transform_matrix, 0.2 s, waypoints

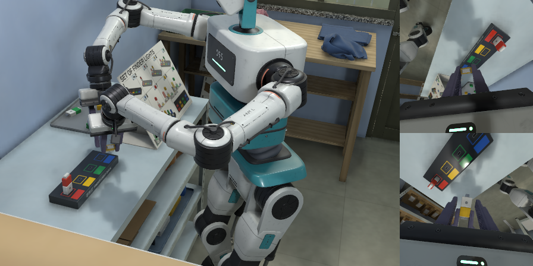R 487 -35 182, 0 31 -95, -100 0 0, 50. L 487 5 184, -1 -50 -87, 100 -1 0, 29. Base. Camera 708 1246 962, -33 -80 -50, -93 35 4
right matrix: 0.000 -1.000 -0.004 0.487 -0.951 -0.001 0.309 -0.035 -0.309 0.003 -0.951 0.182; gripper: 0.050
left matrix: 0.011 1.000 -0.009 0.487 0.865 -0.014 -0.501 0.005 -0.502 -0.002 -0.865 0.184; gripper: 0.029
base: 0.000 0.000 0.000

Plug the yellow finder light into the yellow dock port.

right matrix: 0.051 -0.999 -0.017 0.492 -0.956 -0.054 0.290 -0.059 -0.290 0.002 -0.957 0.203
left matrix: 0.080 0.996 -0.047 0.491 0.875 -0.092 -0.475 0.002 -0.477 -0.003 -0.879 0.181; gripper: 0.018
